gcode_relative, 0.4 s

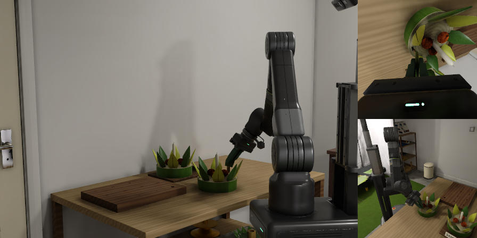R 164 -500 104, 55 -18 -82, 73 57 37, 9. Base. Camera 536 1431 533, -8 -99 -13, -100 8 -1

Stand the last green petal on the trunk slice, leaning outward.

G91 G1 X2.2 Y-1.0 Z-7.8 A0.0 B0.0 C0.0 S8.6
